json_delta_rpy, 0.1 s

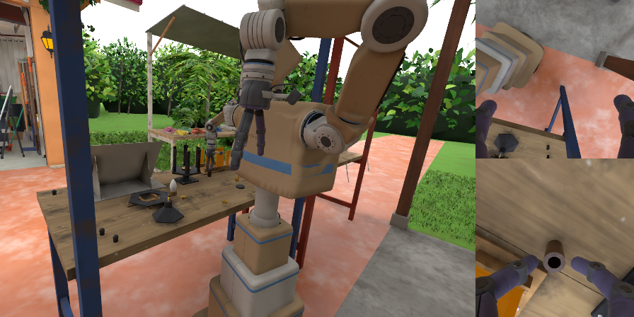R -64 -698 53, 0 0 -100, 71 70 0, 36, tips 0 -27 146, 0 26 147. L 315 284 410, 0 0 -100, 82 57 0, 126, tips 0 75 146, 0 -74 147. Base. Camera 584 658 515, -52 -82 -24, -85 52 9

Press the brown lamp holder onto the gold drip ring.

{"right": {"position": {"x": 0.0, "y": -0.2, "z": -5.6}}}
